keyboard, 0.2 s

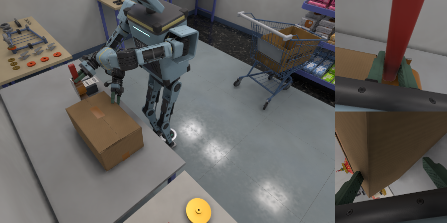R -355 946 962, -6 56 -83, 3 83 55, 110. L -565 762 982, -71 35 -61, -65 -1 76, 24. Base. Camera 1098, -1 73 68, 100 1 0

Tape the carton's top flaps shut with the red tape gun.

L> d1 r20 s1 j1 x24
